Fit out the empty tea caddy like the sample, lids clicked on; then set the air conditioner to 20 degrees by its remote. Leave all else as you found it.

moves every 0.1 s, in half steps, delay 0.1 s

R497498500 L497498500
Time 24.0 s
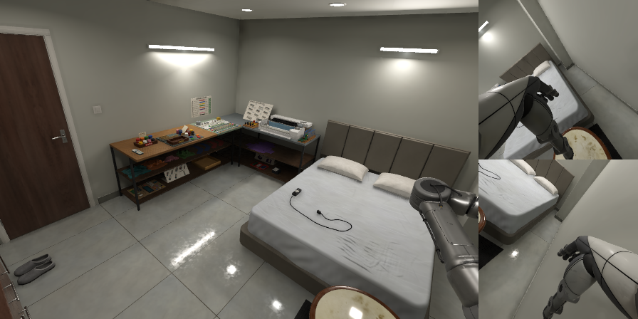C526 R823749295500600500567500575104t509490633i525612635m507613635r489613631e761720204 L762646386500600500433500425104t509510633i525388635m507387635r489387631e674608421

B500500502
B500501507
B501501513
B501502520
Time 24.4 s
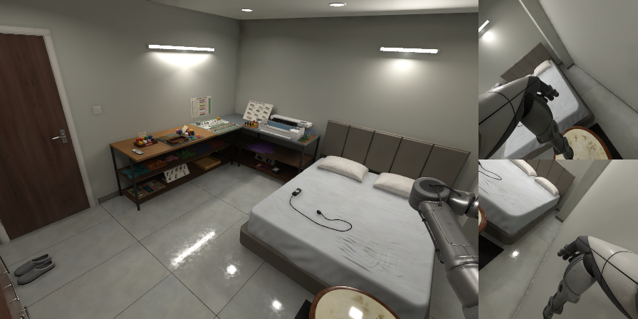C526 R823749298500600500565500576104t509490633i525612635m507613635r489613631e762720206 L760646388500600500435500424104t509510633i525388635m507387635r489387631e671608421

B501503528
B501503535
B502504541
B502504548
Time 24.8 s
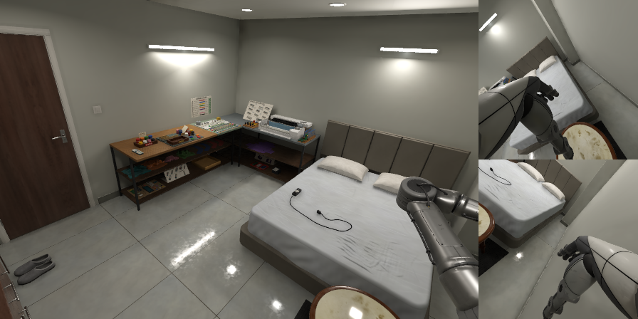C526 R819749312500600500558500582104t509490633i525612635m507613635r489613631e768720215 L748646396500600500442500418104t509510633i525388635m507387635r489387631e656608420

B502505554
B502505559
B502506564
B502507569
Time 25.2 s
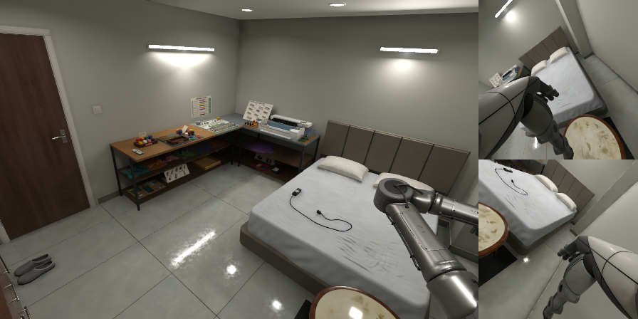C526 R810749336500600500543500590104t509490633i525612635m507613635r489613631e775720232 L726646407500600500457500410104t509510633i525388635m507387635r489387631e631608415

B503507573
B503507577
B503508581
B503508583
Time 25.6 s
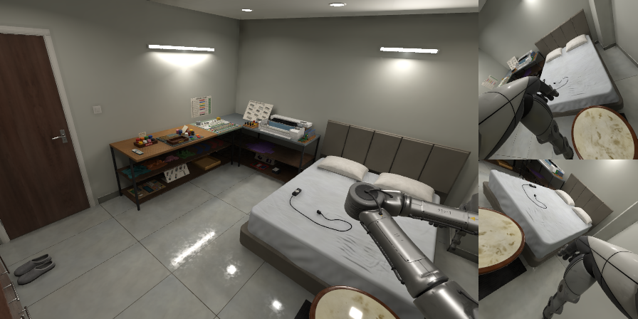C526 R794749361500600500525500597104t509490633i525612635m507613635r489613631e780720249 L698646415500600500475500403104t509510633i525388635m507387635r489387631e608608407

L496498495 B503508586
B503508587
B503509588
B503509589
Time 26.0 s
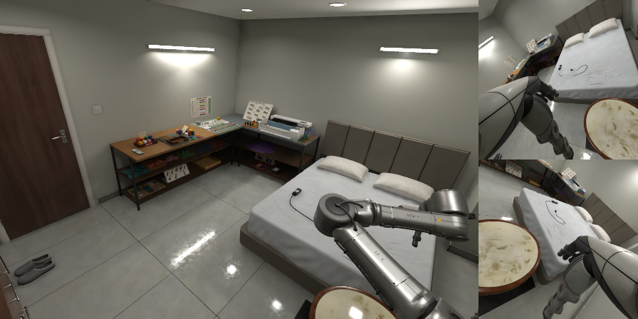C526 R763749392500600500497500600104t509490633i525612635m507613635r489613631e780720283 L656646416500600500503500400104t509510633i525388635m507387635r489387631e568608380

B503509588
B503508587
R500498497 B503508586
B503508584
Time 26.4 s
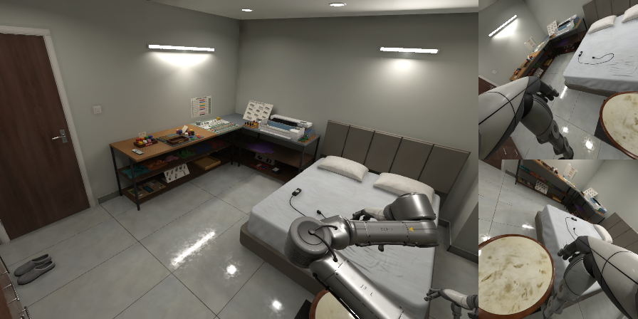C526 R728749411500600499472500596104t509490633i525612635m507613635r489613631e772720310 L619646407500600500528500404104t509510633i525388635m507387635r489387631e543608351

B502508582
B502507579
B503507576
B503507571
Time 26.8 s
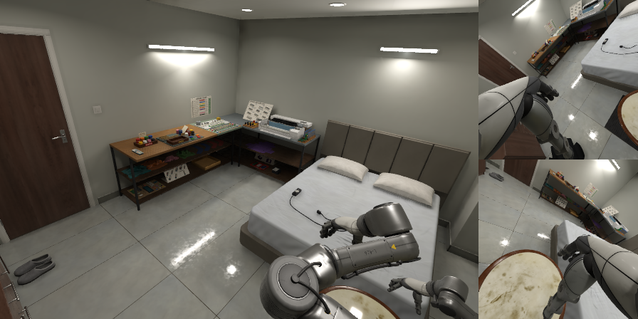C526 R694749420500600500451500587104t509490633i525612635m507613635r489613631e760720332 L588646391500600500549500413104t509510633i525388635m507387635r489387631e527608319

B502507567
B502506562
B502505557
B502504551
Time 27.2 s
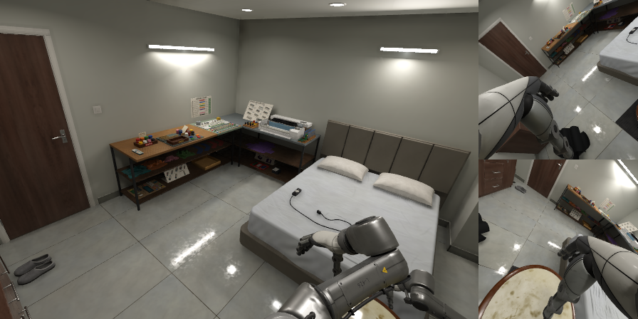C526 R665749421500600500436500577104t509490633i525612635m507613635r489613631e746720347 L567646374500600500564500423104t509510633i525388635m507387635r489387631e520608291

B502504544
B502504538
B501503531
B501502525
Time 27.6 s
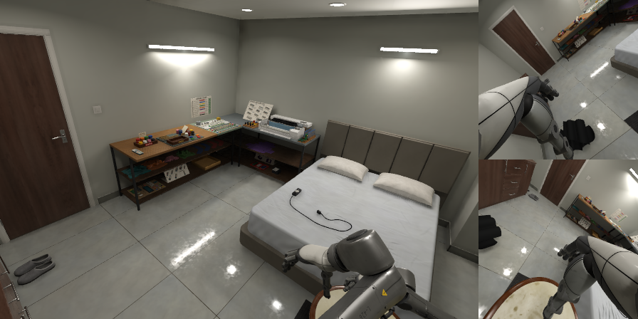C526 R648749420500600500427500569104t509490633i525612635m507613635r489613631e737720355 L555646361500600500573500431104t509510633i525388635m507387635r489387631e518608274

B500502518
B500501511
hold
hold
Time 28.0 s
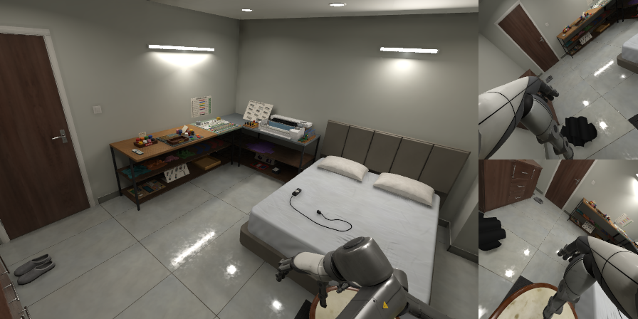C526 R642749419500600500425500566104t509490633i525612635m507613635r489613631e734720358 L552646356500600500575500434104t509510633i525388635m507387635r489387631e518608268

hold
hold
hold
hold
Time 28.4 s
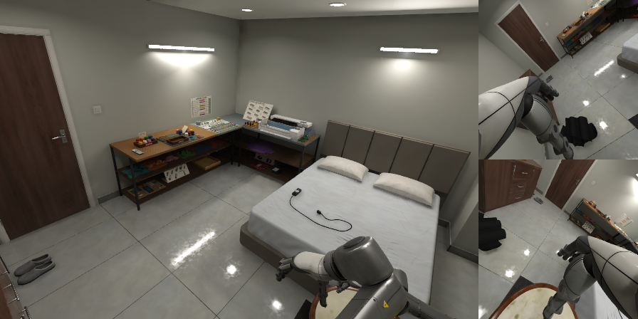C526 R643749419500600500425500566104t509490633i525612635m507613635r489613631e734720358 L552646357500600500575500434104t509510633i525388635m507387635r489387631e518608268

hold
B504500500
B511500501
B518500501
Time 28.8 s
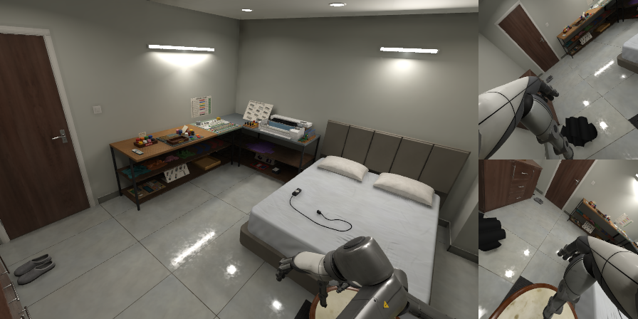C526 R642749420500600500425500566104t509490633i525612635m507613635r489613631e732720359 L551645357500600500575500434104t509510633i525388635m507387635r489387631e517608270

B524499501
B530499501
B537499501
B542499501
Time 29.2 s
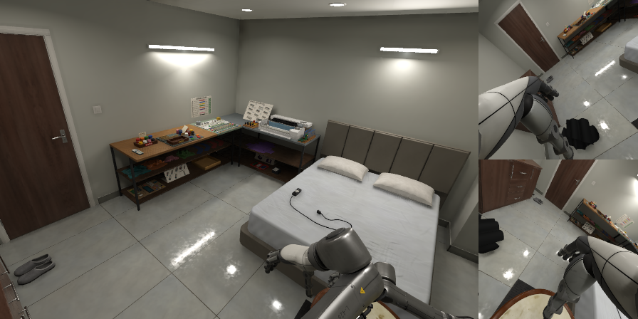C526 R633749427500600500425500566104t509490633i525612635m507613635r489613631e726720365 L543646365500600500575500434104t509510633i525388635m507387635r489387631e511608275

B546499502
B550499502
B555499502
B558498502
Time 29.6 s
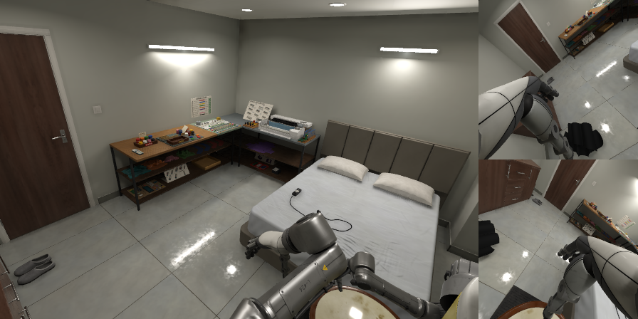C526 R616749442500600500424500565104t509490633i525612635m507613635r489613631e707720382 L526646379500600500576500435104t509510633i525388635m507387635r489387631e493608290

B559498502
B560499502
B561499502
B561499502
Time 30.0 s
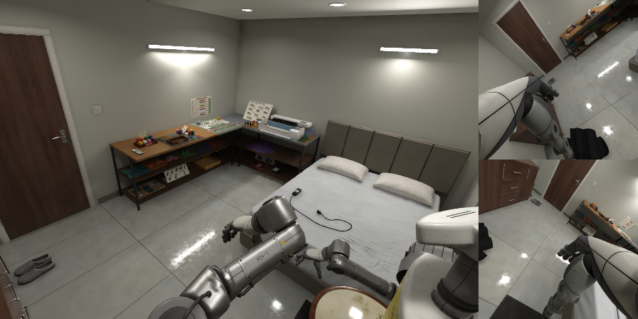C526 R596749459500600500424500565104t509490633i525612635m507613635r489613631e688720399 L507646396500600500576500435104t509510633i525388635m507387635r489387631e474608306

B559498502
B557499502
B555499502
B552499502
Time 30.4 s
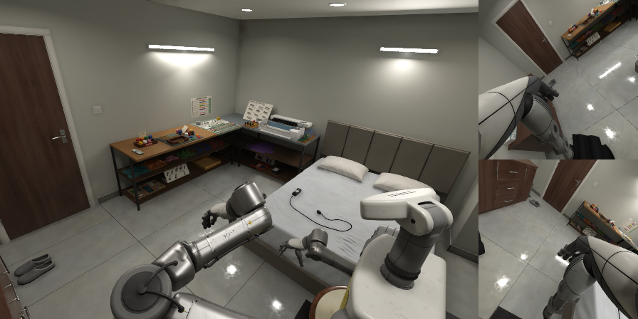C526 R578749475500600500424500564104t509490633i525612635m507613635r489613631e670720415 L488646411500600500576500435104t509510633i525388635m507387635r489387631e456608321

B547498502
B542499502
B537499501
B531499501
